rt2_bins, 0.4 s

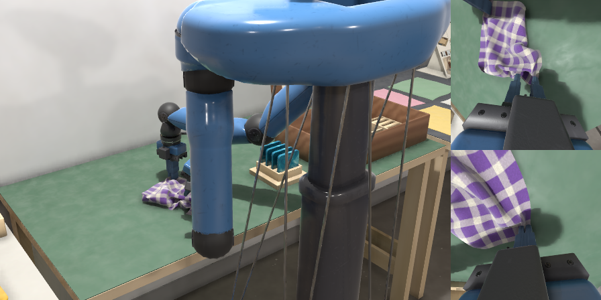R 572 39 813, 0 0 -100, 96 28 0, 2. L 351 102 860, 45 0 -89, -82 -41 -41, 24. Base. Camera -880 863 1678, 74 -53 -42, -59 -81 -1

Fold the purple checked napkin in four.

0 128 128 128 128 128 128 247 124 131 143 128 128 128 190 128 128 128
